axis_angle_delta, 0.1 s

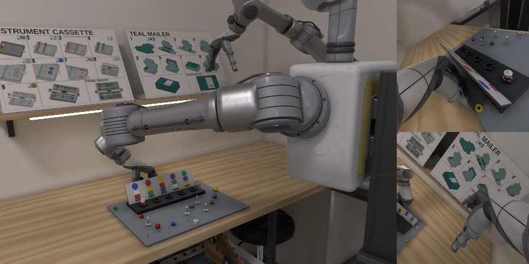R 545 -140 451, 0 0 -100, 100 0 0, 104, tips 9 -10 133, 25 112 135, 7 113 135, -11 113 131. L 646 164 13, -20 7 -98, 42 91 -2, 12, tips 16 -31 123, 18 -71 124, 7 -47 80, -11 -44 71. Base. Camera -249 820 497, 67 -70 -23, -73 -69 -2

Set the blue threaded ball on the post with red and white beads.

right position: 0.0 0.0 0.0; rotation: -0.98 -0.21 0.02 0.1; thumb: 0.0 0.0 0.0
left position: 0.0 0.0 -0.1; rotation: 0.33 -0.87 0.37 0.1; thumb: 0.0 0.0 0.0; index: 0.0 0.0 -0.1; middle: 0.0 0.0 -0.1; ring: 0.0 0.0 0.0
base: 0.0 0.0 0.0
